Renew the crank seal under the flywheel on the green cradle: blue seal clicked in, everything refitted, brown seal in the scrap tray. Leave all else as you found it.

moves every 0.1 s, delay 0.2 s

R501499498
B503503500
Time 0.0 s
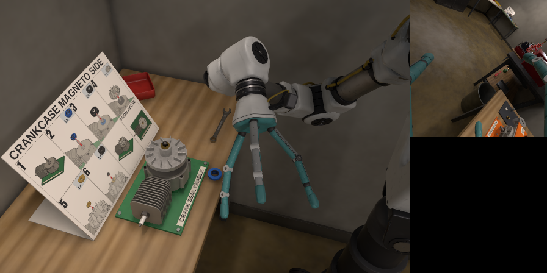C546 R525633335508543410404479481175t500404700i583548700m417548700e577659434

B511509500
R499500498 B521518500
B531527499
B538533499
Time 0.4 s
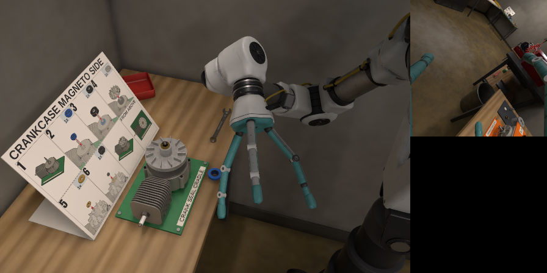C546 R520633334508543410404478481175t500404700i583548700m417548700e571659432

B543537500
B546539500
B545538499
B542534499
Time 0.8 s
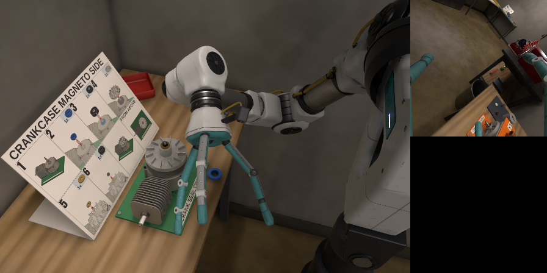C546 R497633324508543410404479481175t500404700i583548700m417548700e548659422

B536529500
B528523500
B519515500
B508507500
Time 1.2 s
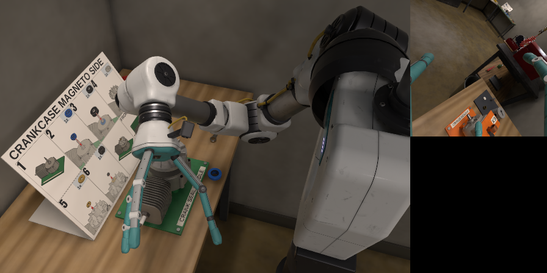C546 R477633316508543410404479481175t500404700i583548700m417548700e530659416

hold
hold
hold
hold
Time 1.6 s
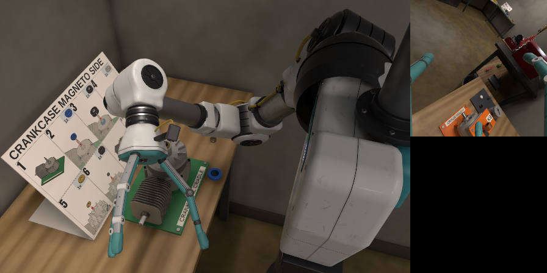C546 R475633316508543410404479481175t500404700i583548700m417548700e528659415

hold
hold
hold
hold
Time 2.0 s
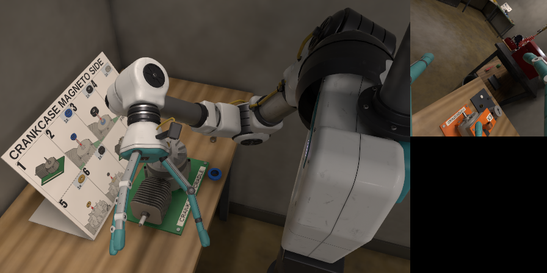C546 R475633316508543410404479481175t500404700i583548700m417548700e528659415

hold
R503499507502503494500t500502500i498499500m502499500
R506499517505506488500t500508500i493496500m507496500
R508500529507510482500t500512500i490494500m510494500
R510500536509512478500t500511500i490494500m510494500
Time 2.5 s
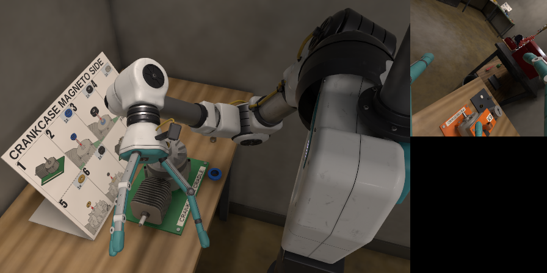C546 R475633317508544410403483483175t500405700i582547700m418547700e528658417

R511500540510514475500t500511500i491495500m509495500
R512499541510515474500t500511500i490495500m510495500
R512499542510516474500t500511500i491495500m509495500
R512500543510517474500t500511500i491495500m509495500
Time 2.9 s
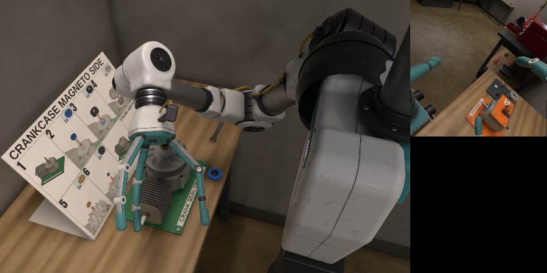C546 R478634330508551414401510497146t500421700i569540700m431540700e533653428

R512500543511518474500t500511500i491494500m509494500e522477532
R512500543511518475500t500511500i491494500m509494500e523476530
R512499542511519475500t500511500i490494500m510494500e524475530
R512500542511520476500t500511500i490495500m510495500
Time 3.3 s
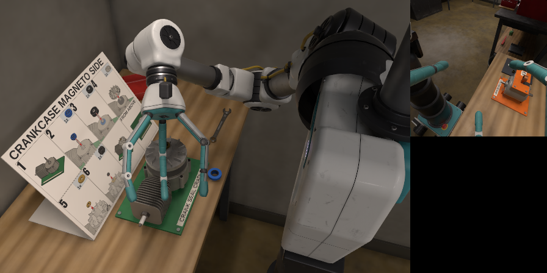C546 R483634348507560420412541523114t500437700i555532700m445532700e540645439

R512499543510521476500t500511500i490495500m510495500
R512500543510521477500t500512500i490494500m510494500
R513499543510521477500t500512500i490494500m510494500
R512500542511522478500t500512500i490494500m510494500
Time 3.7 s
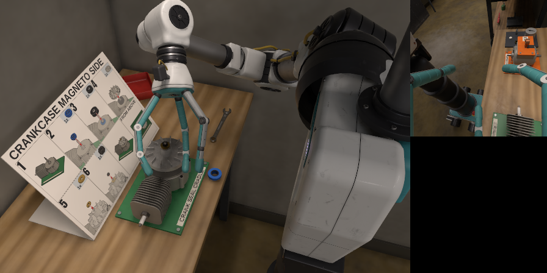C546 R487635364506567426436559549086t500452700i543525700m457525700e549635449

R512499542510523478500t500512500i489494500m511494500
R512500542510523479500t500512500i489494500m511494500
R512500542510523480500t500512500i489494500m511494500
R512500542511524480500t500506500i495497500m505497500
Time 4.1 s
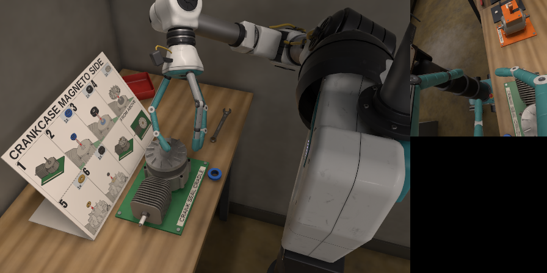C546 R490636378506573432464565567060t500466700i532519700m468519700e559623456

R512500542511525481500t500504500i495497500m505497500
R512499542510525481500t500504499i495497499m505497499
R511500540510526482500t500511497i487492496m513492496
R510500537510526483500t500502499i497498499m503498499e528460506
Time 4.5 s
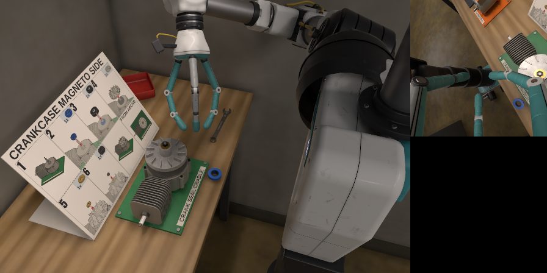C546 R494637394505580440501560580040t500475700i523514700m477514700e570610461

R509501534510527483500t500497501i502501501m498501501
R509501531510527484500
R508502529510527485500t500497501
R508502528510528485500
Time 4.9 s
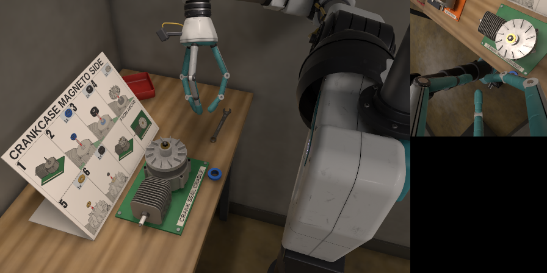C546 R497637408505585448538547580032t500477699i519511699m481511699e579597463

R507502526510528486500
R507503526510529487500
R509505531511528488500
R511507538511527489500e513510494
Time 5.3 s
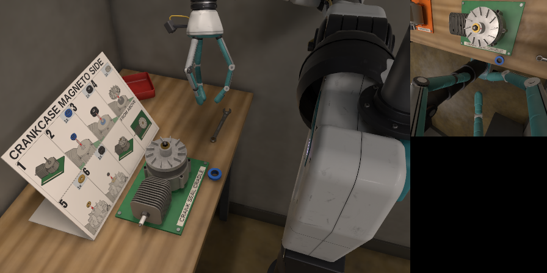C546 R500639418504590456570529565035t500476700i521512699m479512699e583596462

R512509543511526490500e517504494
R513511545512526492500e517503493
R513512544512525493500e517503493
R512513542513525494500e516504493
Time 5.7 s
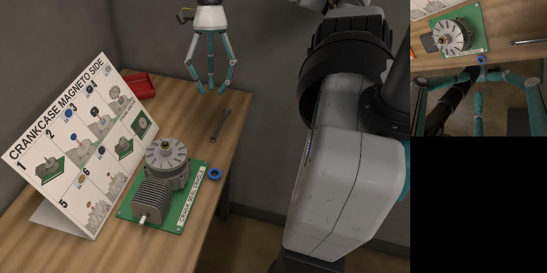C546 R503642433503594467590512541035t500476700i521512699m479512699e587598460

R512513539512526494500e514500494
R511514537512526495500e514504493
R510514534512526496500e512506493
R510514532512526497500e512510492
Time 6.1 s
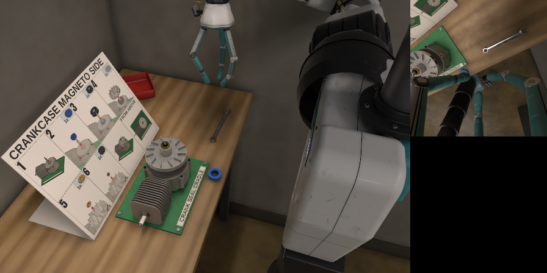C546 R507647448501598479599501513035t500476700i521512699m479512699e593599458

R509514529512525498500e511506493
R508513525511522499500e512501494
R506510520509518499500
R505507514507514500500
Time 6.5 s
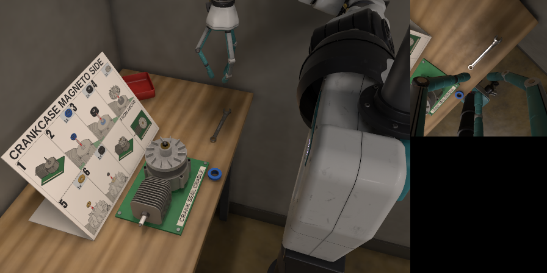C546 R510653461500600492598498482035t500476700i521512699m479512699e596601456

R503504508504509500500
hold
hold
hold
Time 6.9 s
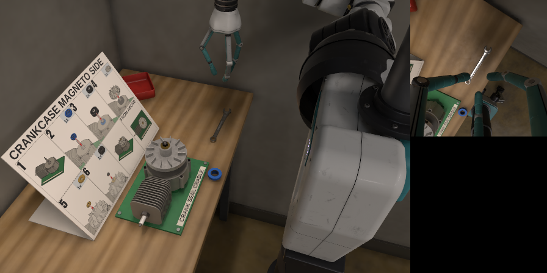C546 R512656466500600499594500467035t500476700i521512699m479512699e598601455

hold
hold
hold
R500497497
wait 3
